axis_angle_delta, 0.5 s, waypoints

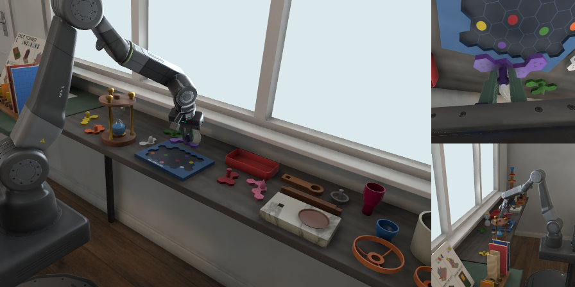R 578 -158 86, 39 16 -91, -37 93 0, 16. Base. Camera -320 -842 604, 77 48 -43, 57 -82 9

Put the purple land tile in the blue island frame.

position: -0.1 0.0 -3.3; gripper: 0.0
base: 0.0 0.0 0.0
